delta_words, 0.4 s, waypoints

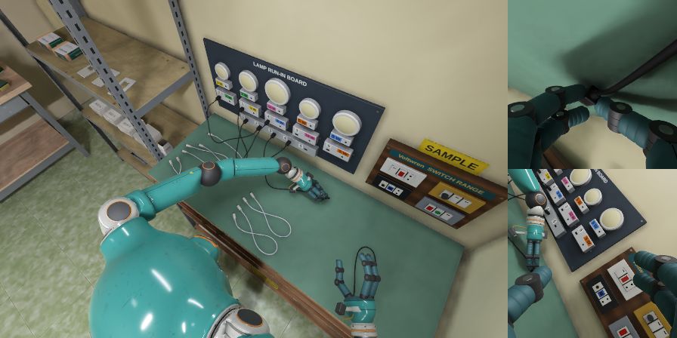R 222 765 178, 1 -7 100, 52 -85 -7, 79, tips 0 -48 146, 12 47 147, -12 48 147. L 229 1004 523, 74 62 -26, 4 34 94, 5, tips 0 10 143, 12 -14 146, -12 -10 144. Base. Camera 1024, -6 83 55, 100 7 0

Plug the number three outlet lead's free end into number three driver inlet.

R right 0 open 1t500500500i500500500m500500500 L right 0 close 5t500490495i500515494m500508497 B500500500
